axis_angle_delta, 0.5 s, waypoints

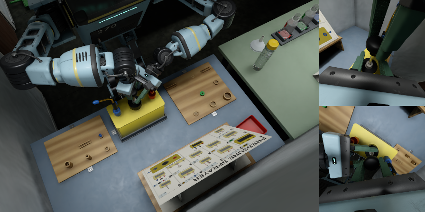R 470 -103 314, -1 1 -100, 70 -72 -2, 40. L 471 -102 263, 31 -85 -42, -94 -34 0, 39. Base. Camera 895 -215 1141, -35 20 -92, 49 87 0

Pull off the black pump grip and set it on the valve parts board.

right position: 0.0 0.0 0.0; rotation: 0.04 -1.00 0.04 0.2; gripper: 3.1
left position: 0.0 0.0 0.0; gripper: 0.0
base: 0.0 0.0 0.0
